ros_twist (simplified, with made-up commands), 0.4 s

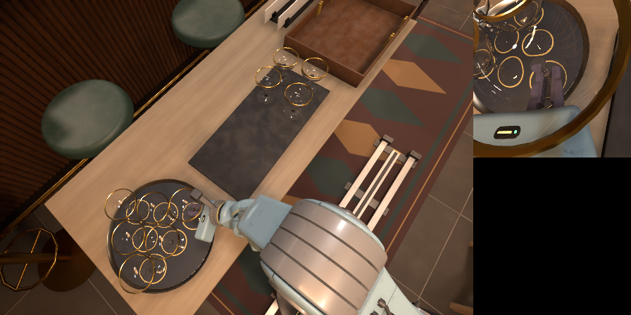R 589 90 58, 77 37 -51, 43 -90 -1, 9. Base. Camera 393 73 731, 28 -25 -93, -76 -65 -5

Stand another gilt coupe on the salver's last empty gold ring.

twist: {linear: {x: -0.004, y: 0.014, z: -0.013}, angular: {x: 0.00, y: 0.00, z: 0.00}}
gripper: {position: 0.000}
cmd_vel: {linear: {x: 0.000, y: 0.000}, angular: {z: 0.000}}
